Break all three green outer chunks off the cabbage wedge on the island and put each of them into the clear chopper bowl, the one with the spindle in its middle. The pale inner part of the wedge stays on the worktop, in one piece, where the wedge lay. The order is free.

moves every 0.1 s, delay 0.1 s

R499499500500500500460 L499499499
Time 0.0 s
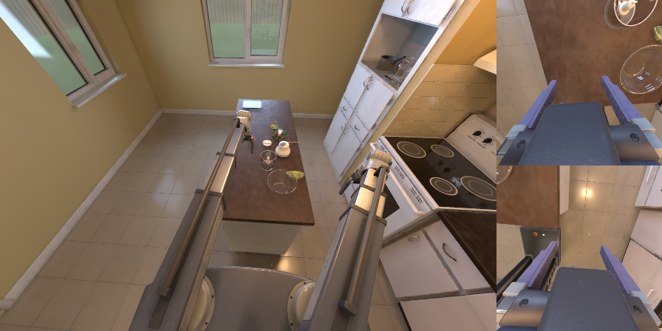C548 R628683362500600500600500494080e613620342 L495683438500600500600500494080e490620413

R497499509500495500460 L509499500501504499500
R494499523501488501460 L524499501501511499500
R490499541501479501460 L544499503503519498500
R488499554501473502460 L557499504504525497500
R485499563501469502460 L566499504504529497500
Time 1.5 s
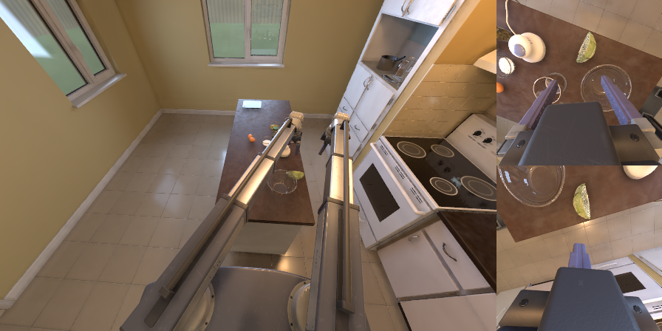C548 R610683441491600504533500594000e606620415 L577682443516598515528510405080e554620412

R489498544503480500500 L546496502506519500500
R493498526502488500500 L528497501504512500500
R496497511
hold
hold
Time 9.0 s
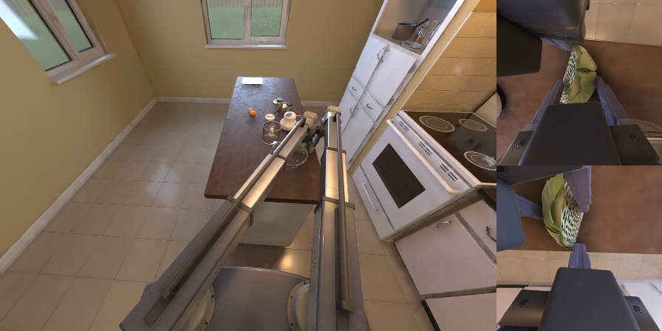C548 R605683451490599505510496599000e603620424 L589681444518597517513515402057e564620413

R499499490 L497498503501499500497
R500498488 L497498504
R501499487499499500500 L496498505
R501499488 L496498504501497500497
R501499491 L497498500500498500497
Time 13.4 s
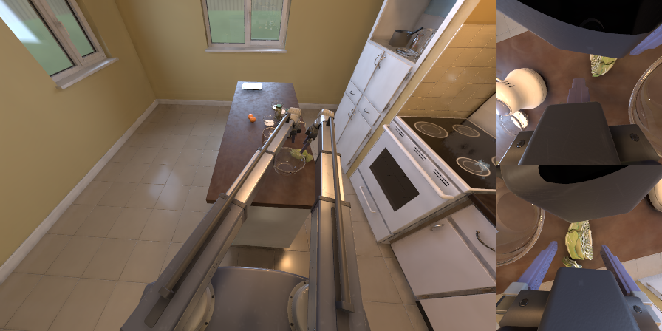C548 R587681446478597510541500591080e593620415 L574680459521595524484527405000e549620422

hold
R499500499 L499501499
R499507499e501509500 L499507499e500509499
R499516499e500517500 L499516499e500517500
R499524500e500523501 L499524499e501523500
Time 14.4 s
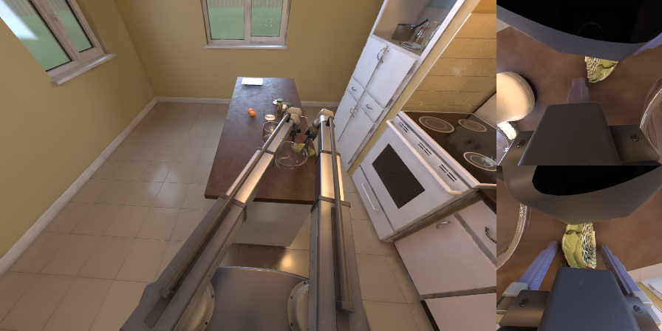C548 R587682446478597510541500591080e593621415 L574680459521595523483527405000e549621422

hold
hold
R499498499500501500497
R499498499500502500500 L500499499500502500500
R499498499500503500500
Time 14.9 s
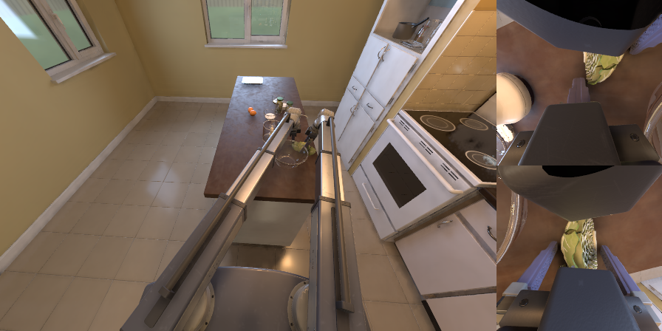C548 R587681446478597510541500591080e593620415 L574680459521595523483527405000e549620422

L500498499501502500500
hold
R500498500500500500497 L500498499500501500500
hold
R499498499500500500497
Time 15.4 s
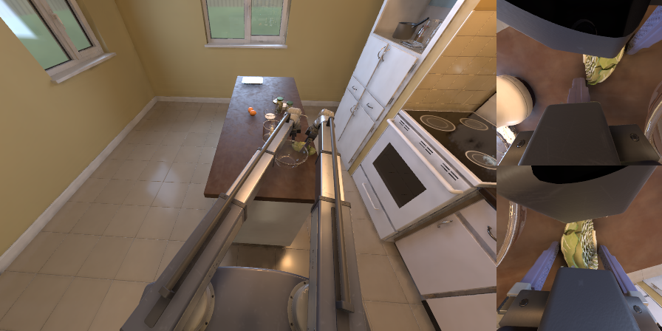C548 R587681446478597510543500590074e593620415 L574680459522595523480528406000e549620422

hold
R499498499500500500497
hold
R500499499500500500497
hold
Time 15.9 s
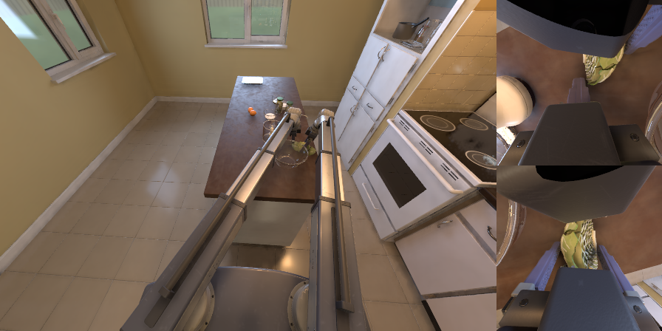C548 R587681446478597510543501590065e593620415 L574680459522595523480527406000e549620423

R499498499501500500497
hold
R499498499500500500497
hold
R499499499500500500497
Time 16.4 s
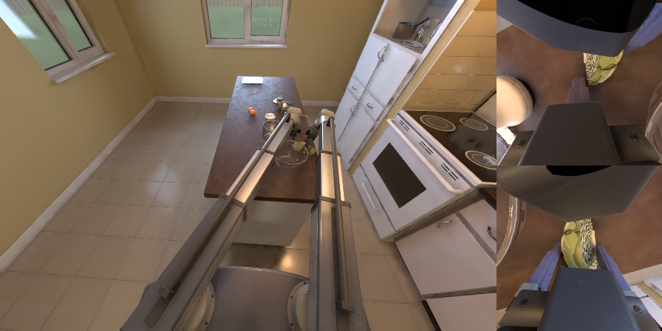C548 R587681446478597511543500590063e593620415 L574680459522595523480527406000e549620423

hold
R499499500500500500497 L498498496
L498498493
R500499501 L498498492
R500499502 L498498494
L498499494
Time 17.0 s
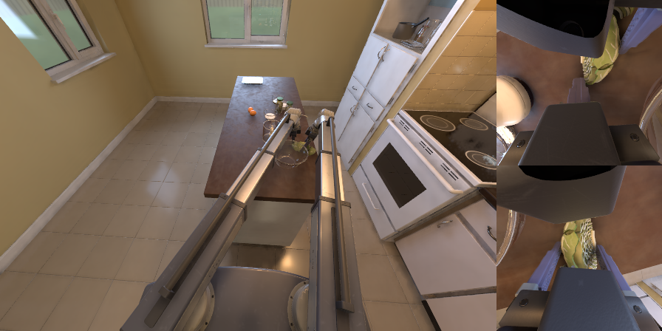C548 R587681446478597510543500590063e593620415 L574680458522595523480528406000e548620421

R500499504 L497499493
L496499493
R501499505 L495499492
R501499506 L494500492
R502499507501503500500 L493500491
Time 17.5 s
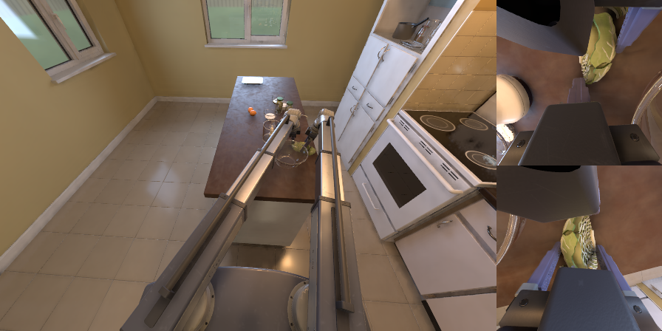C548 R587681446478597509541501591063e593620416 L573680457522595524480529406000e547620419

R502499508 L492500491
R500499505 L494500493
R499499503 L495499495
R500499502 L494499496
R500499502
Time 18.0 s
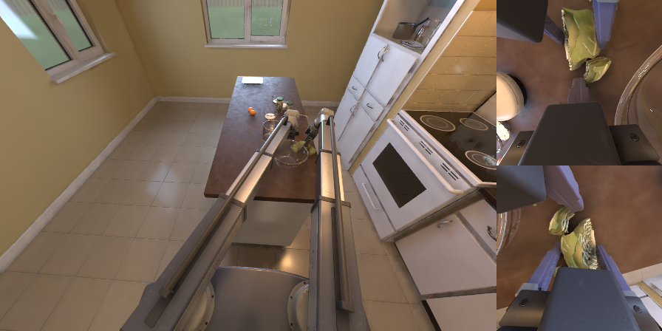C548 R587681448478597510544500590063e594620418 L570680453522595523480527406000e545620417

R500499501500500500517
L500499502
L501499505
hold
hold
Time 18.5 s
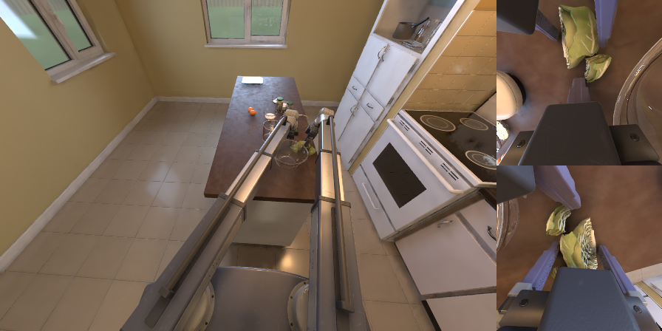C548 R587681449478597510544500590080e594620418 L570680454522595523480527406000e544620417

R499498499 L499498499
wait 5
L499498499
R499494499e500496500 L499494499e499496499
R499486499e500488500 L499486499e499488500
R499477499e501480500 L499477499e499480499
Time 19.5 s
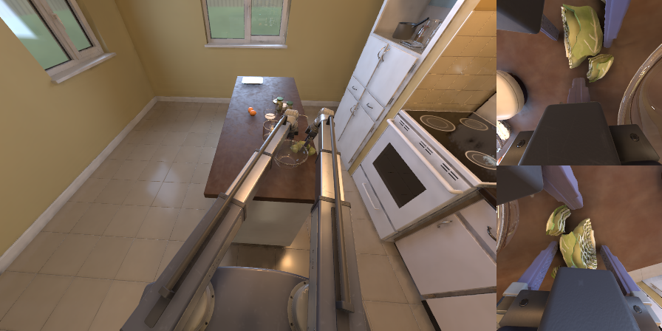C548 R587681449478597510544500590080e594620418 L569680454522595523480527406000e544620417

R499470499e502476499 L499470499e498476498
R499468499e503475499 L499467499e497475497
R500468499e502475499 L499468499e497475497
R499471499e500476500 L500471499e500476500
R499477499e498478501 L500477499e502478502
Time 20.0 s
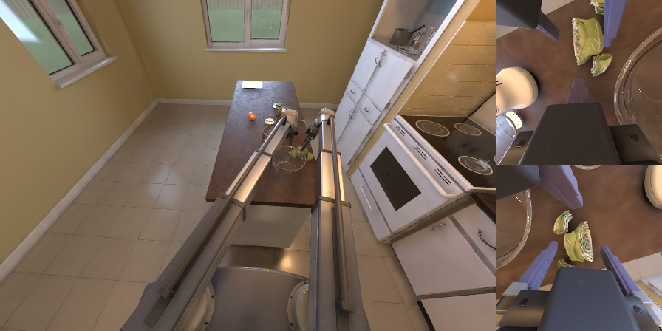C548 R587681449477597511544500590080e594620418 L569680454522595524480528406000e544620417

hold
L499495499500500500500
hold
hold
hold
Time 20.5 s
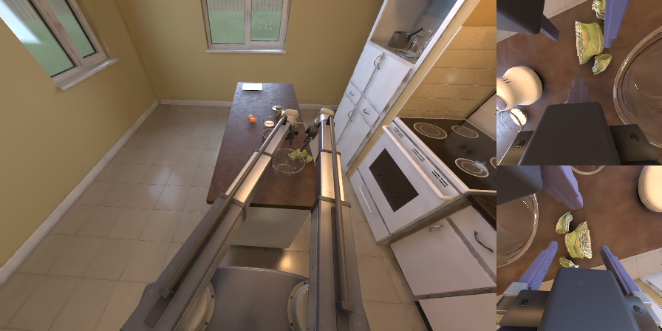C548 R587681449478597510544500590080e594620418 L569680454522595523480528406000e544620417

R500499499498505500500 L488497497503499500500
R500499499496510500500 L476495494506498500500
R499500499493516499500 L462492490509497499500
R499500499492519499500 L455490488511496499500
R499500499491521498500 L451488487513495499500
R500500498491521498500 L450487488513495499540
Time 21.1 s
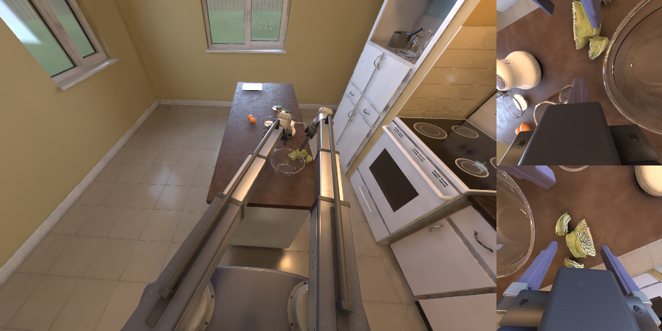C548 R587682449481598506563508578080e592620421 L555678451521591536485539409000e528620403

R499500498491521498500 L450485488514496499540
R499499498491522497500 L449484488514496500540
R499499498491523497500 L448482487515495499540
R499499498491523496500 L448480487515495499533
R500499498491524496500 L445478486515494498500
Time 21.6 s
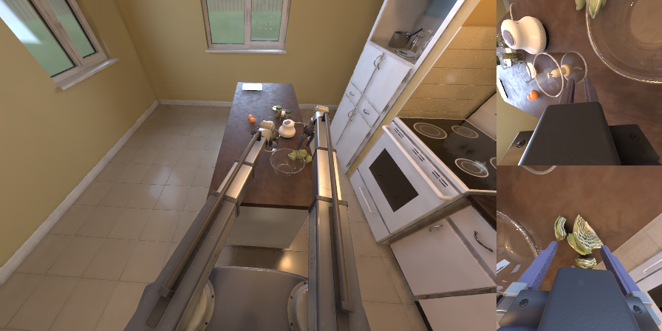C548 R587683448485599498585514551080e590620425 L533671446519581555491558419021e511620388

R499498499491525495500 L444476486516494498500
R500498499491526494500 L442473485516494497500
R500497499491526493500 L441472485516493497500
R500497498491526493500 L440471484515492495500
R500497498492525493500 L442471485514491493500
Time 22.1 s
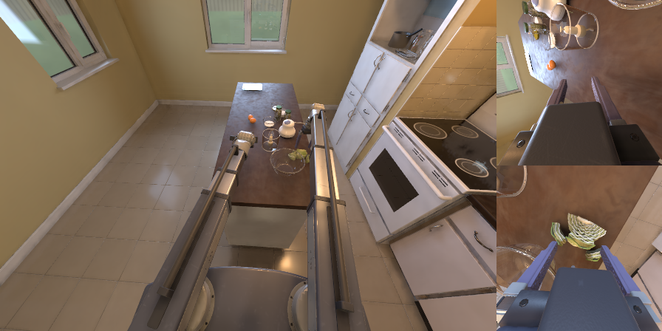C548 R588682448492599486600509504080e587620432 L502659438515561578503579438045e484620363

R500498499494521494500 L451476487512492493500
R499498499496516495500 L464481490509494494500
R500498499497509497500 L481489494505496496500
R500498499 L492494498
R500498499500501500500 L499498500
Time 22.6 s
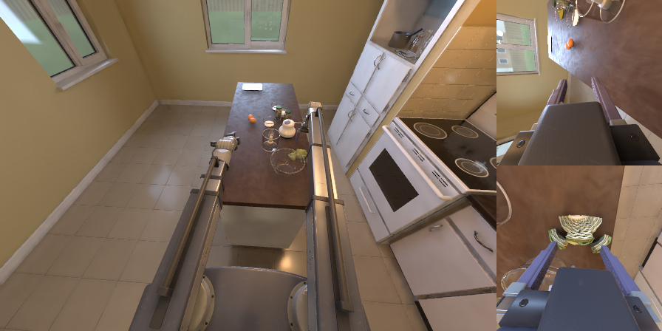C548 R588682448495598480597500475080e585620436 L484650433512547588517586452045e473620354

hold
hold
hold
L499499499
L499499498
hold
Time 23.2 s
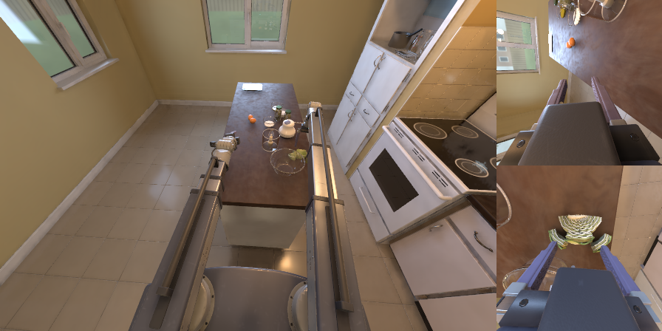C548 R588682447495598480597500475080e585620435 L484650433512547588517586452045e473620354

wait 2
R500499500
R500504500e500505501 L500504499e500505500
R500512499e500513500 L500512499e500513500
R500520499e499521500 L500520499e500521500
R500521499e499522500 L500521500e500522500
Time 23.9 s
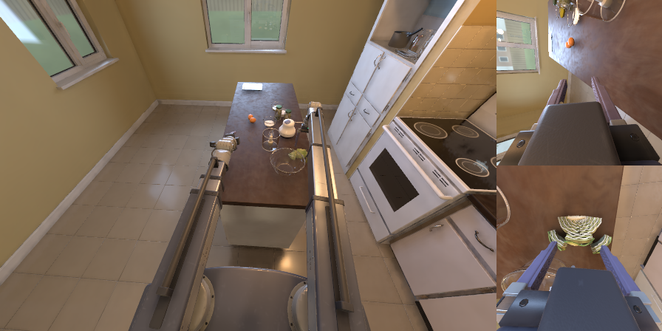C548 R588682448495598480597500475080e585622435 L484650433512547588517586452045e473622354

R500516500e499517501 L500516500e500517500
R499507499
hold
hold
hold
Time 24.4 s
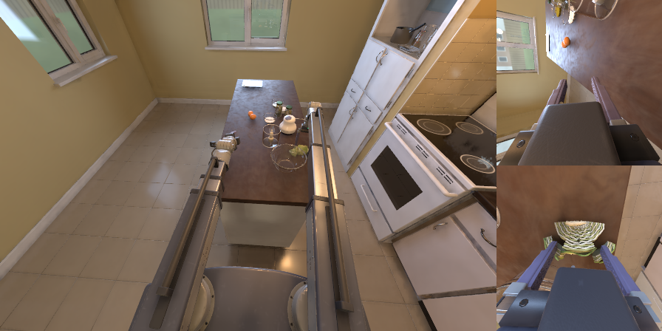C548 R588682447495598480597500475080e585620435 L484650433512547588517586452045e473620354

hold
R500499499500499500473
R499499499
R499499499500499500500
R499499499500499500500
hold
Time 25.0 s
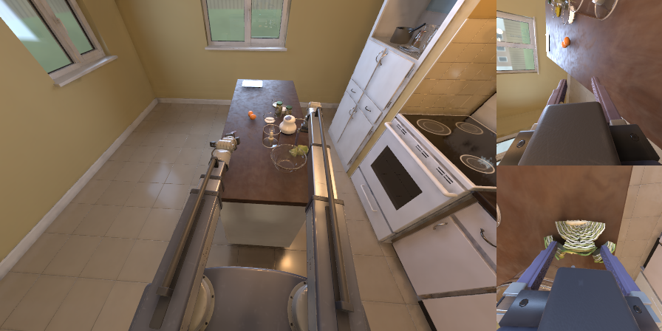C548 R587682447495598480597500476075e585620435 L484650433511547588517586452045e473620354

hold
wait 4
R500498499 L499498499
R500493499e499494500 L499493499e499494500
R500485499e499487500 L500485499e499487500
R499477499e499479501 L500477499e500479499
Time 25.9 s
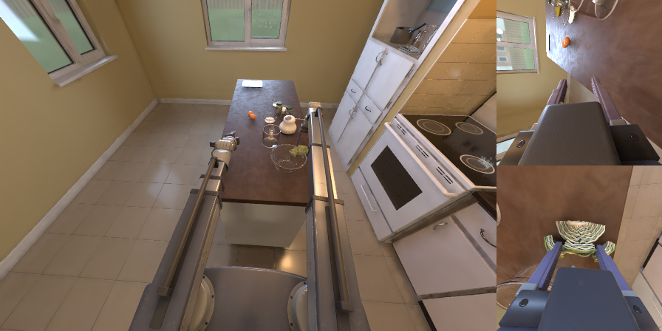C548 R587682447495598480597500477062e585620435 L484650433512547588517586452045e473620354

R499470499e500476502 L500471499e500476498
R499467499e500475504 L500467499e499475498
R500467500e501475503 L500468499e499475498
R500468500e500476502 L500470499e499476499
R500468499e500476501 L499471499e499476499
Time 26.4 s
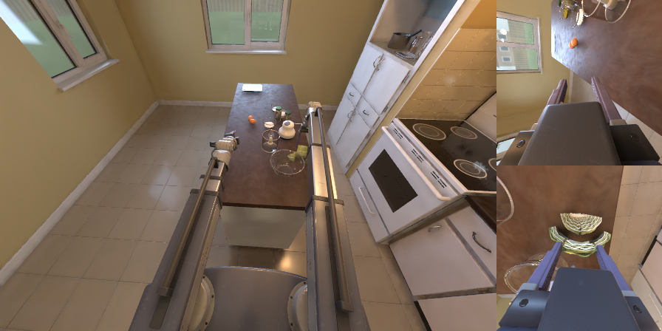C548 R587682447495598479597500477062e585620436 L484649433512545588517587453045e473620353

R500468499e500476500 L499471499e499476500
R500468499e500476500 L499472499e499476500
R500468499e500476501 L500472499e500476500
R500468499e500476501 L500472499e500476500
R500470499e499476500 L500473499e500476500
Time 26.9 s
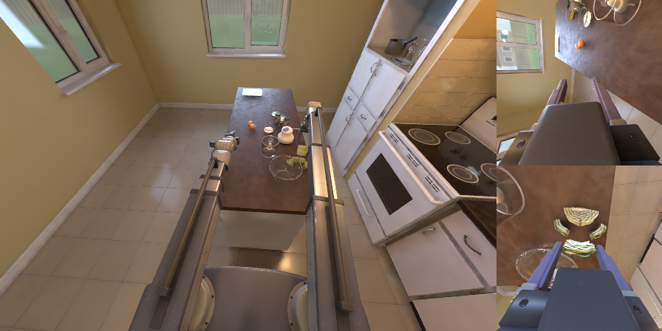C548 R587682447495598479597500477062e585619436 L484649433512545588517587453045e473619353

R500475499e499476498 L500478499e500476502
R499484499e499485498 L500487499e500485502
hold
hold
hold
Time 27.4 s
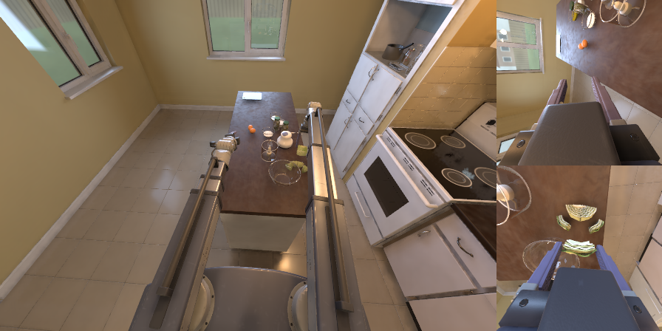C548 R587682447495598480597500477062e585620435 L484650433512547588517586452045e473620354

hold
R500498499 L499498499
R498498500
R486499504502499500500
R471500510505497499500
R455501515509495499500
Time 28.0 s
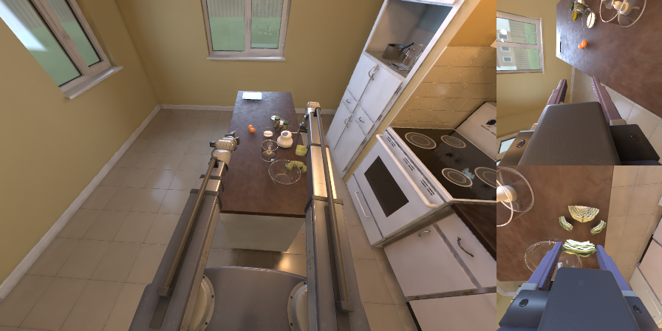C548 R584682448495598481597501478062e583620435 L484650433511547588517586452045e473620354

R445501519511494499500
R440501521511494499500
R439500522511495498500
R439500522512495498500
R441499521511494498500
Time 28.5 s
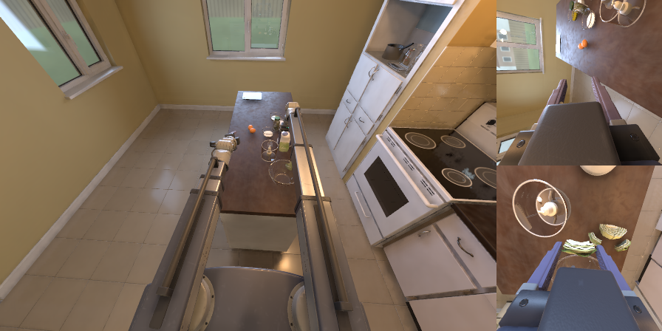C548 R557683458499600498599501487062e559620434 L484650433511547588517586452045e473620354

R451498517509495499500
R464498512507496499500
R481498506
R492498502502499500500 L501499499
hold
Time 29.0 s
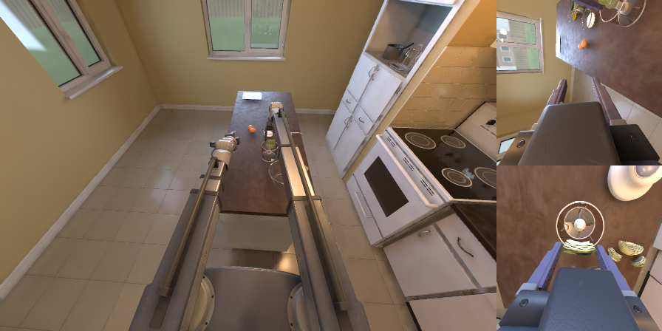C548 R539683465501599510600500494062e539620433 L484650433511547588517586452045e473620354

R501499499
hold
R500501499 L500501499
R500508499e500509500 L500508499e499509500
R500517499e500518500 L500517499e499518500
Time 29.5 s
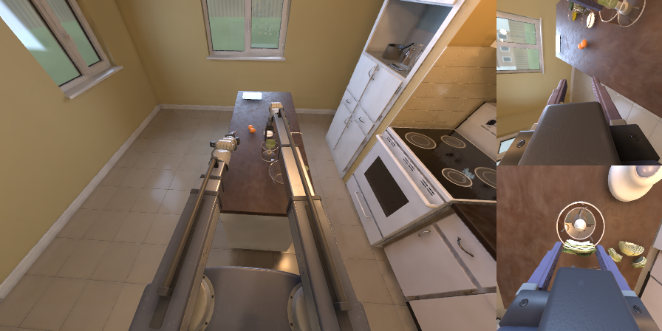C548 R539683465501599511600500493062e539620434 L484650433512547588517586452045e473620354

R500524499e500523500 L500524499e499523501
R500526499e500525501 L500526499e500525501
R500524499e500525500 L500524499e499525500
R500518499e500519500 L500517499e499519500
hold
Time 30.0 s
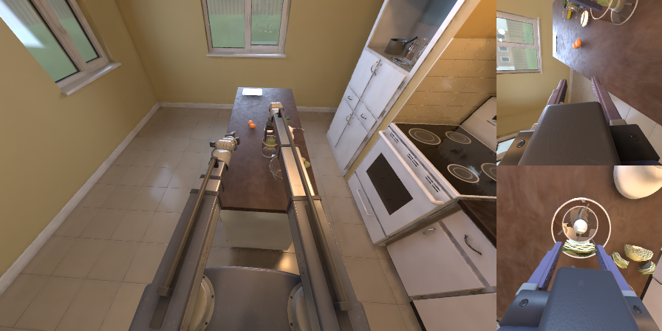C548 R539683465501599510600500493062e539619433 L484650433512547587517586452045e473619354

hold
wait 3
R500499499500500500515
R500499499500500500509
hold
hold
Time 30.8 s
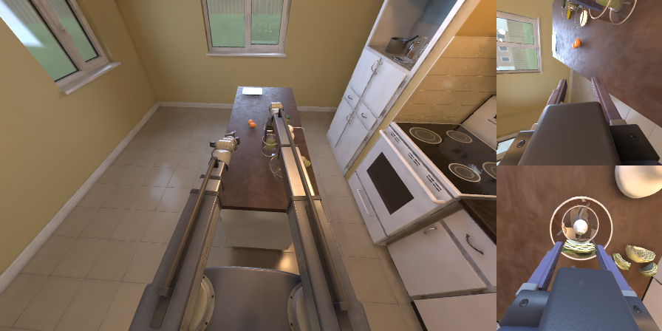C548 R539683465501599510600500493062e539620433 L484650433512547588517586452045e473620354

hold
hold
hold
hold
R500497500504501492500
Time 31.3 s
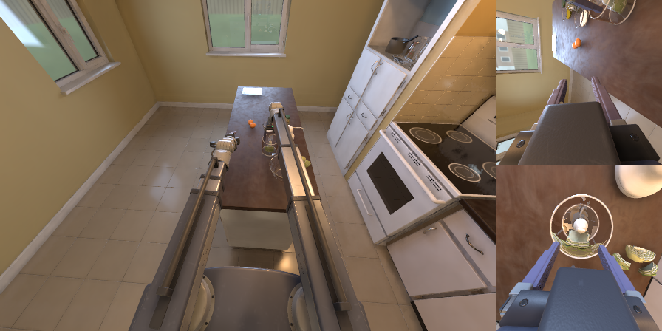C548 R539683465501599510600500493071e539620433 L484650433512547588517586452045e473620354

R500494500509501485500
R499490499511502482500
R502488497510502483461
R514491493504506487500
R528495487499512492500
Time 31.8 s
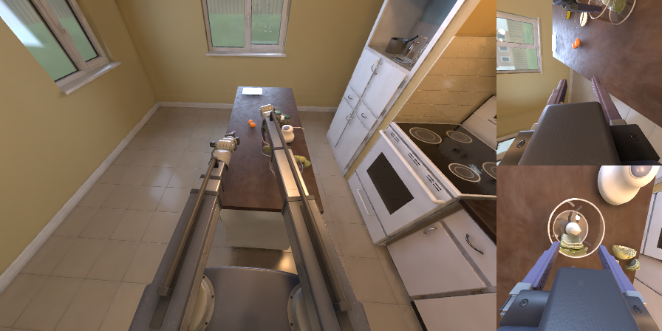C548 R540679464526594522596476488069e527620425 L484650433512547588517586452045e474620354

R545497481494519494500
R554496476492523493500
R559495473491525492500
R559493473491527493500
R559491473492528492500
